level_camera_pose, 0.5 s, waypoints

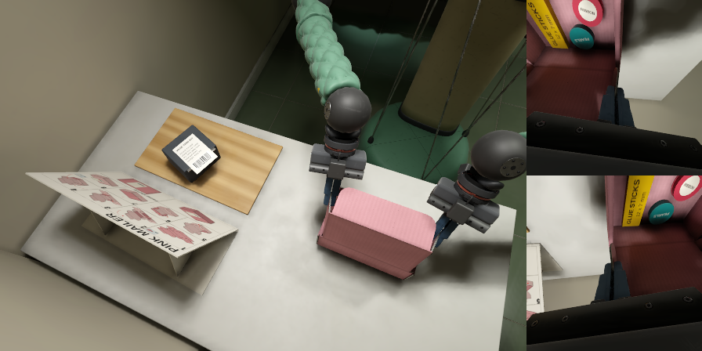R 87 703 289, -14 82 -55, 98 2 -22, 2. L 294 704 192, -34 81 -47, 79 -2 -61, 2. Base. Camera 1671, -8 89 45, 100 9 0
R522676322486582445598502478002 L574676298466581453579498439002 B500500500

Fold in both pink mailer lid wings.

R527680326466565432589499454000 L573681305470565430592502462000
